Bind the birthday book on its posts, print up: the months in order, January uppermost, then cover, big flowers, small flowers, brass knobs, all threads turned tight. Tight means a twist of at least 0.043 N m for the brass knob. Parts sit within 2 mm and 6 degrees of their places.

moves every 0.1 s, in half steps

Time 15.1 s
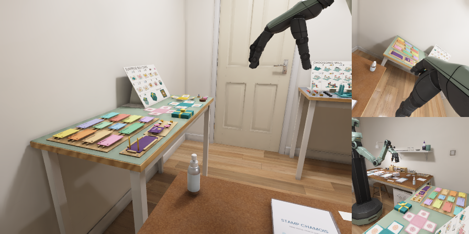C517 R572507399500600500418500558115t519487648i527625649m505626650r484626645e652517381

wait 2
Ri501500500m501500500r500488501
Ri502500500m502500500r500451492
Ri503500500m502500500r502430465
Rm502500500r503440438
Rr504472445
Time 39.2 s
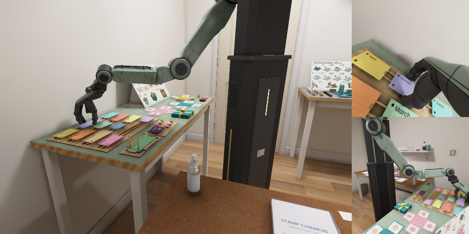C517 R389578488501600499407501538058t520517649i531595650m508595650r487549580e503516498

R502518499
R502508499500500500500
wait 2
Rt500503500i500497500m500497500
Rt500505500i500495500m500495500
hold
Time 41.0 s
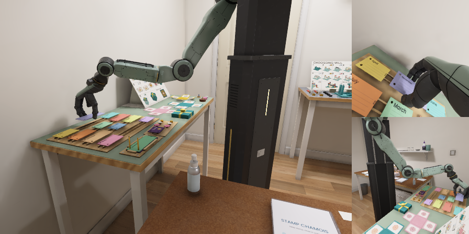C517 R393568484500600500407500537051t519520649i531590650m509590650r487549573e507518497

R571482442t500511499r500501497
R580492436
R581496435t500511498r500501497
R581498435
R581498435
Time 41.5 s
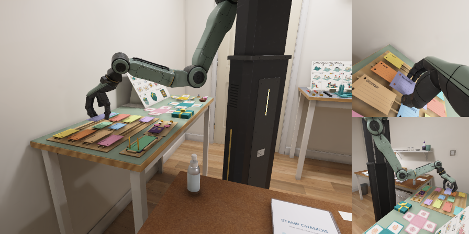C517 R414565468500600500407500537051t519520649i531590650m509590650r486550569e522526493

R581498435r500501499
R581496435
R580496433
R582498432
R583498434
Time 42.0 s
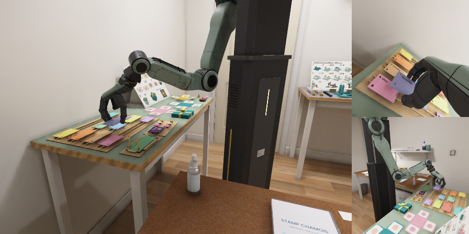C517 R437564450500600500407500537051t519520649i531590650m509590650r486551568e534530491

R581496435
R581496435
R580498436
R575498439
R559506452
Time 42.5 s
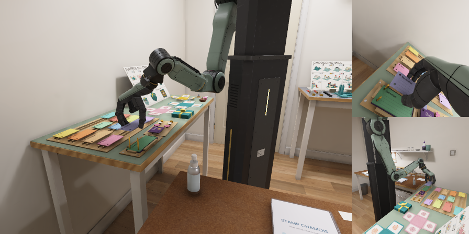C517 R459563432500600500407500537051t519520649i531590650m509590650r486551568e542531488

R536520471
R515524487
hold
hold
R500500500499500498500
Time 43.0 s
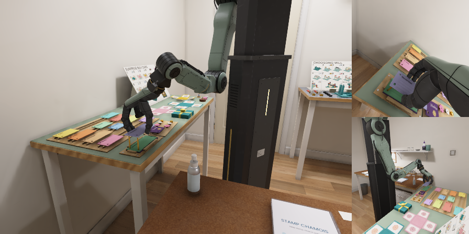C517 R464566428500600500407500537051t519520648i531590650m509590650r486551568e544531487

hold
hold
R502502499503500501500
R503506498503498501500
R503510498
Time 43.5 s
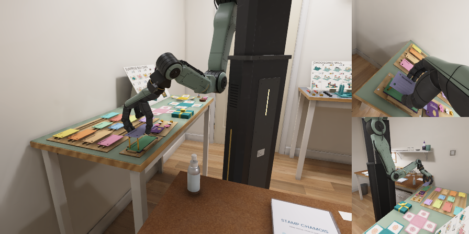C517 R464567428501600501407500537051t519520648i531590650m509590650r486551568e544531487

R502514499
R500514500t502511499
R500512500501500502500
R500508500
hold
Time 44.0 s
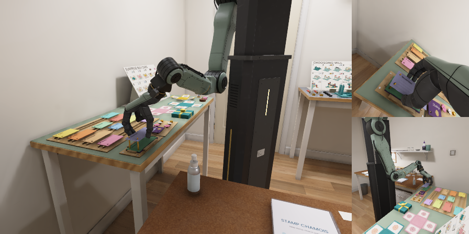C517 R464570428500600501407500536051t520520649i531590650m509590650r486551568e544531488

hold
hold
R500514500
R501528502
R501534502
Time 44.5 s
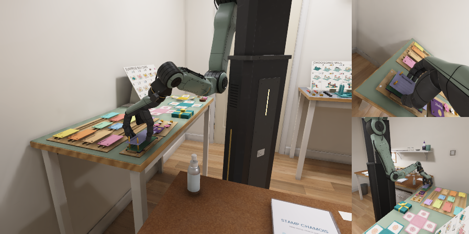C517 R464574428500600502407500536051t520520649i531590650m509590650r486551568e545531488

R499530503
R499518503
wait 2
Rt500510499i500496500m499495499
Rt500505500i500498500m500498500
Rt500499500i499500500m501500500
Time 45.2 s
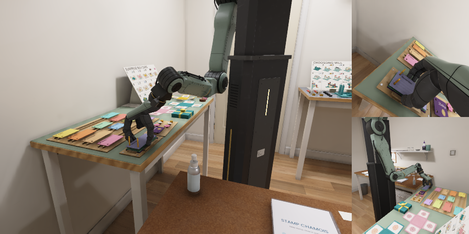C517 R464578428500600501407500536052t520519649i531591650m508590650r486551568e545532489

Ri500501500m500501500
hold
Rt500499500i500502500m500501500
Rt500498500i500503500m500502500
Ri500504500m500503500
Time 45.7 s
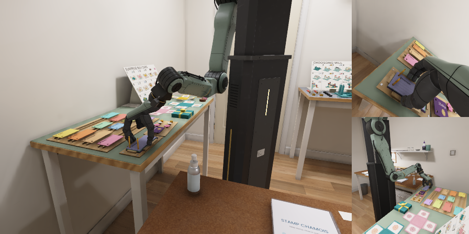C517 R464578429500600501407500536056t520517649i531592650m509592650r486551568e545532489

Rr500500501
Ri500501500
Rm500502500
R500486500
R500468500
R497452499t500501500r500498504
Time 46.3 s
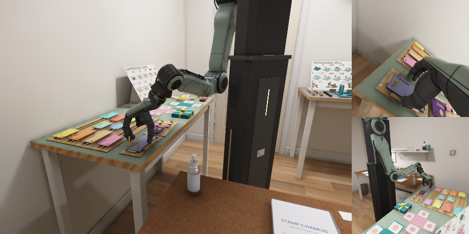C517 R464574429500600501407500536060t520516649i531595650m508595650r486551569e545531489

R496442501r500497507
R472446509r500497508
R441462521r500499506
R421482530499502498500r500500504
R409498533
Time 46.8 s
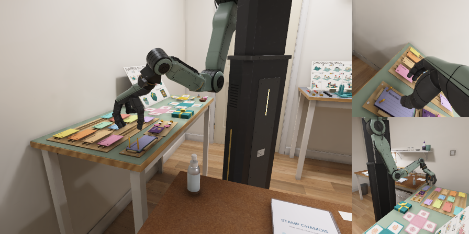C517 R453563432501600501407500537059t520516649i531595650m508595650r487548578e538529485

R403506535
R404506537r500500501
R406506535498500501500
R404508534
R412518531
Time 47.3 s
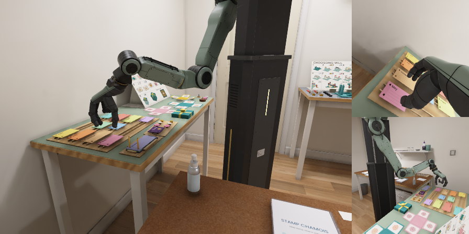C517 R426565442502600500407502537059t520516649i531595650m508595650r486548580e524524483

R427530528
R452538518
R478538507
R496528501
R502512499
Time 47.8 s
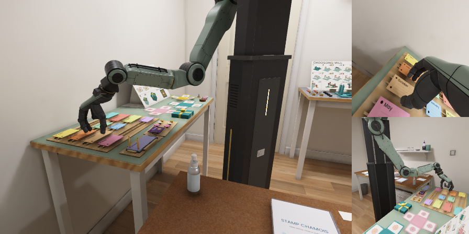C517 R414573446502600500407501537059t520516649i531595650m508595650r486548580e517521483

hold
hold
R500514500498502501500
R500528500
R501530502
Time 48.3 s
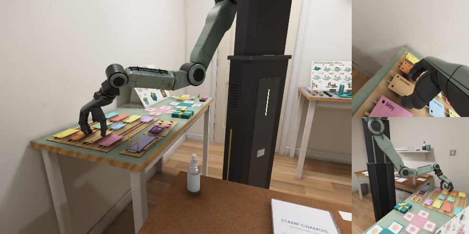C517 R415576446501600499407501538059t520516649i531595650m508595650r486548580e518521484

R501522502
R501514502
hold
Ri500501500
hold
Rt500502500i500499500m500499500
